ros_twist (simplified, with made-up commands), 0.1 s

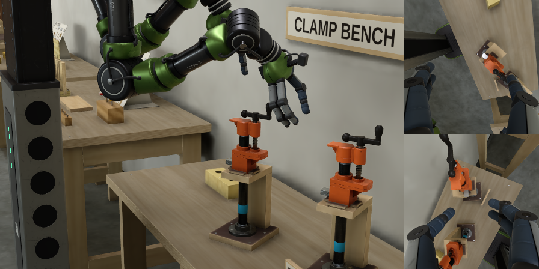R 408 -495 414, 33 -27 -91, -84 -52 -15, 61, tips 0 -40 146, 12 38 147, -12 38 147. L 355 -176 483, -11 6 -99, 89 -45 -12, 126, tips 0 75 145, 12 -74 146, -12 -74 146. Base. Camera -356 -1674 736, 39 88 -26, 91 -41 0

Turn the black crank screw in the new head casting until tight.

finished: true
